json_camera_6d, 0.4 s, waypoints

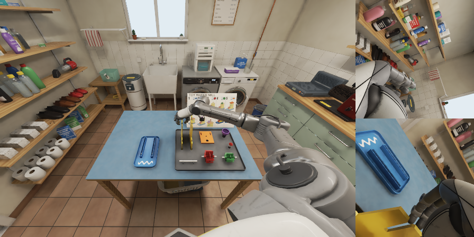R 32 29 859, -2 49 87, -100 4 -5, 29, tips 15 28 134, 25 73 135, 6 73 135, -11 74 131. L -513 -30 202, 34 -73 60, 89 5 -45, 104, tips 9 10 133, 25 -112 135, 6 -113 135, -11 -113 131. Base. Head -26 41. Camera 1579, 0 -76 -65
{"right": {"position": [0.032, 0.029, 0.859], "rotation": [0.056, 0.870, -0.490, -0.998, 0.038, -0.046], "gripper": 0.029, "thumb": [0.015, 0.028, 0.134], "index": [0.025, 0.073, 0.135], "middle": [0.006, 0.073, 0.135], "ring": [-0.011, 0.074, 0.131]}, "left": {"position": [-0.513, -0.030, 0.202], "rotation": [-0.300, -0.685, -0.664, 0.892, 0.046, -0.450], "gripper": 0.104, "thumb": [0.009, 0.010, 0.133], "index": [0.025, -0.112, 0.135], "middle": [0.006, -0.113, 0.135], "ring": [-0.011, -0.113, 0.131]}, "base": [0.000, 0.000, 0.000], "head": [-0.448, 0.710]}

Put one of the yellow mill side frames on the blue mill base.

{"right": {"position": [0.031, 0.037, 0.869], "rotation": [0.055, 0.871, -0.489, -0.998, 0.038, -0.045], "gripper": 0.025, "thumb": [0.015, 0.030, 0.134], "index": [0.025, 0.071, 0.135], "middle": [0.007, 0.071, 0.135], "ring": [-0.011, 0.073, 0.131]}, "left": {"position": [-0.513, -0.030, 0.202], "rotation": [-0.300, -0.684, -0.665, 0.892, 0.047, -0.450], "gripper": 0.104, "thumb": [0.009, 0.010, 0.133], "index": [0.025, -0.112, 0.135], "middle": [0.006, -0.113, 0.135], "ring": [-0.011, -0.113, 0.131]}, "base": [0.000, 0.000, 0.001], "head": [-0.445, 0.711]}
